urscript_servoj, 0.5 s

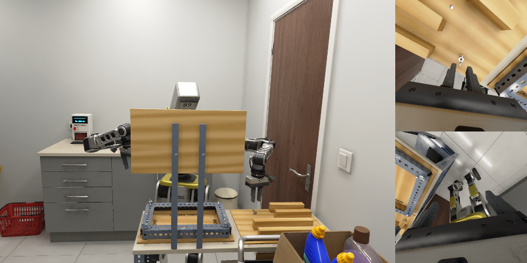R joints 74 58 -53 134 -71 104 -79, 280 -181 194, -11 16 -98, -39 -92 -11, 110. L joints 106 113 -108 126 -97 91 49, 242 453 80, 0 -1 -100, 58 -82 0, 24. Torso joints 433. Base. Camera 1503 411 631, -96 -20 -17, -21 98 3
servoj([1.2946, 1.0173, -0.9289, 2.3452, -1.2339, 1.8237, -1.3854]) # right
rq_move(0) # right
servoj([1.8471, 1.9677, -1.8908, 2.1945, -1.6891, 1.5799, 0.8584]) # left
rq_move(199) # left
set_torso([0.433])
set_base([0.000, 0.000, 0.0000])

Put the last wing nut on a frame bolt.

servoj([1.2937, 0.9979, -0.9373, 2.3377, -1.2505, 1.8265, -1.3955]) # right
servoj([1.8196, 1.9627, -1.9336, 2.1868, -1.7223, 1.5165, 0.8592]) # left
set_base([0.000, 0.000, 0.0002])
